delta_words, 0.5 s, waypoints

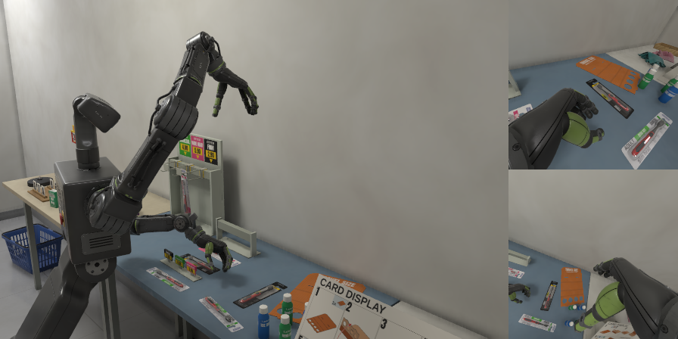R -66 212 1483, 0 100 0, 89 0 45, 96, tips 15 -12 123, 21 106 124, 4 106 125, -13 107 122, -28 104 102. L -131 792 1609, 18 70 -69, -96 -4 -29, 29, tips 16 -25 125, 21 -69 126, 4 -68 125, -12 -69 121, -27 -70 109. Base. Camera 863, 0 26 97, 100 1 0

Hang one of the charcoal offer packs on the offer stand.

R near 1 tipaway 0 L right 6 down 13 near 134 tipaway 31 ccw 1 tipleft 17 open 1t500500500m500501500l500500500 B500500500
